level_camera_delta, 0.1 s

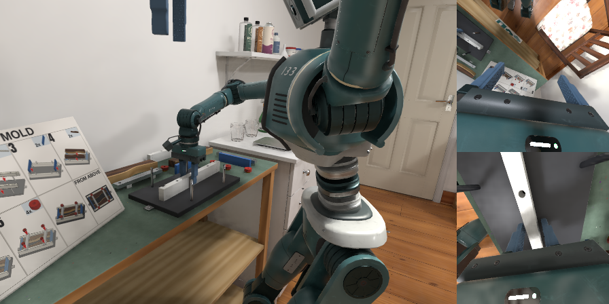R -120 381 938, 0 100 -1, -87 1 49, 34. L -88 -46 473, 0 100 0, -4 0 -100, 110. Base. Camera 1262, 1 28 96, 100 -4 0

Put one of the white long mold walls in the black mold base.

R500503499500500500500 L500500500 B500500500
